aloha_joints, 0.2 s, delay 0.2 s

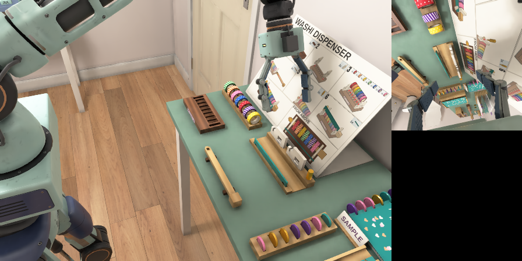R joints -16 63 2 53 -31 76 118, 666 49 162, -1 -50 -87, 100 -1 0, 108. Torso joints 442. Base. Camera 212 -503 672, 25 70 -67, 94 -34 0
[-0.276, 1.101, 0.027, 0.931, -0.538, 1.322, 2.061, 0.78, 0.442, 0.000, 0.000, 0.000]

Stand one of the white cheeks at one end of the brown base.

[-0.274, 1.154, 0.018, 0.937, -0.537, 1.259, 2.077, 0.34, 0.442, 0.000, 0.000, 0.000]
